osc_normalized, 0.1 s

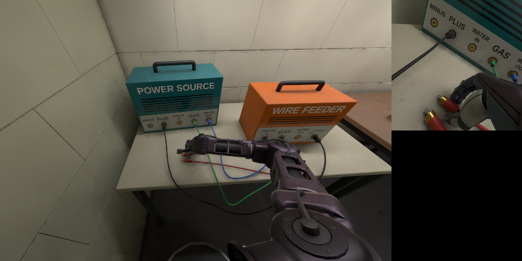R 516 -167 817, 5 19 -98, 96 -27 0, 23, tips 12 22 104, 20 57 105, 5 57 105, -8 34 56, -17 33 50. Base. Head -24 43. Camera 127 -36 1362, 67 -30 -68, -41 -91 0

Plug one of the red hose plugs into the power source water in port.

[-0.001, 0.001, -0.003, 0.000, 0.000, 0.000, 0.43, 0.000, 0.000, 0.000, 0.000, 0.000, 0.000, 0.000, 0.000, 0.000, 0.000, 0.000, 0.000, 0.000, 0.000, 0.000, 0.000, 0.000, 0.000, 0.000, 0.000]
